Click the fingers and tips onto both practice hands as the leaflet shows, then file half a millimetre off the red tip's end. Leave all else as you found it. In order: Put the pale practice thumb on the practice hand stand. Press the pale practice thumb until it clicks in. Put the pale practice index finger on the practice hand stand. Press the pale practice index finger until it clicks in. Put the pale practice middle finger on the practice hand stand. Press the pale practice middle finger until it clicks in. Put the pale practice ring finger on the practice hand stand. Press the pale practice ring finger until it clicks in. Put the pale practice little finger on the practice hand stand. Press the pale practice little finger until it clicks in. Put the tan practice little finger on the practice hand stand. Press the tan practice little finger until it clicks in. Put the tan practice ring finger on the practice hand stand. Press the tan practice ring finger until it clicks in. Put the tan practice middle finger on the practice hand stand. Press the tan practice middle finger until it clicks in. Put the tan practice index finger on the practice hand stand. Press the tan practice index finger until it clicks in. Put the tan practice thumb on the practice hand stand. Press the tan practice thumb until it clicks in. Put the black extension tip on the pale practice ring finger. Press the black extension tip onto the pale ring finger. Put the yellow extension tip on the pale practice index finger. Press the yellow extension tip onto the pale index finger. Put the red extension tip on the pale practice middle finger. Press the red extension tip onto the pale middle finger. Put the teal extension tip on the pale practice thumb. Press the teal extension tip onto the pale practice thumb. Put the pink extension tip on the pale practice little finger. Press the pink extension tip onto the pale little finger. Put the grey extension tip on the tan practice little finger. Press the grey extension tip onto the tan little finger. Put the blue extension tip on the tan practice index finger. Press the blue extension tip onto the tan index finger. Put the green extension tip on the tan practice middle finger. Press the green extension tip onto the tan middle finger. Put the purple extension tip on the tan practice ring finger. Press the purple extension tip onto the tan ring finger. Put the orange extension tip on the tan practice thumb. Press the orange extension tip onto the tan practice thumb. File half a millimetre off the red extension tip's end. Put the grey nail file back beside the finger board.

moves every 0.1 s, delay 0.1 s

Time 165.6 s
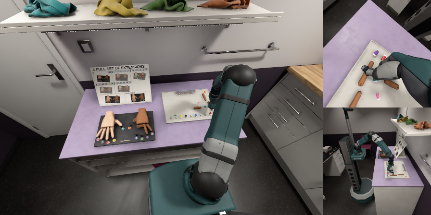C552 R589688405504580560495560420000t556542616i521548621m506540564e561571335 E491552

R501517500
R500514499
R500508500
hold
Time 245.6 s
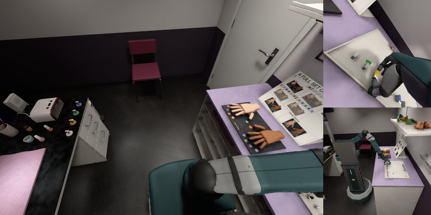C552 R683697267502599486599500515018t517524606i517570608m506544574e605572268 E491552

R499484500i500501500
R500483500
R500487500
R500492500
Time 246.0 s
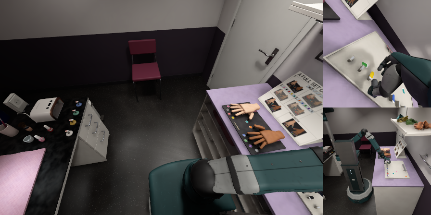C552 R683691267502599486599500515019t517524606i517571608m506544574e602567268 E491552

hold
R500499500
hold
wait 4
R499494503502502500500
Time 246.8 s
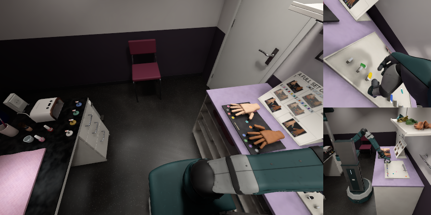C552 R683690267502599487599500515019t517524606i517571608m506544574e602566268 E491552

R497486508504504500500
R494477515507506501500
R492473519509508501500
R494477517507507501500
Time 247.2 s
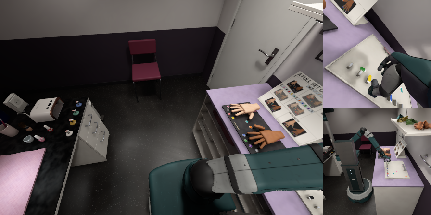C552 R682683272501600494600500507019t517524606i517571608m506544574e596560270 E491552

R496484511505504501500
R498492506
hold
hold
